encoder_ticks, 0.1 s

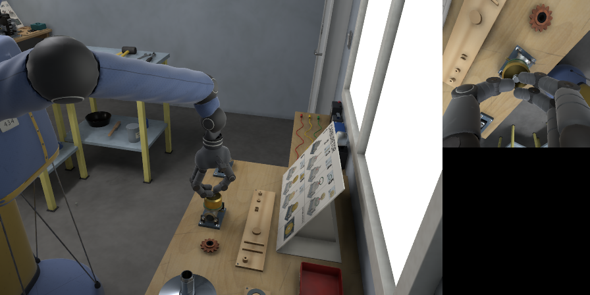R joints 116 17 -120 96 -65 22 -41, 801 -26 103, 0 0 -100, -88 -47 -1, 1, tips 0 -14 159, 15 13 161, -15 6 158. Torso joints 603. Base. Camera 943 -959 810, -11 86 -50, 99 14 2
3364,2244,678,3135,1306,2295,1576,1,0,-14,159,15,13,161,-15,6,158,603,0,0,2048

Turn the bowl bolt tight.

3345,2253,706,3126,1278,2283,1815,0,0,-7,154,15,5,157,-15,6,158,603,0,0,2048
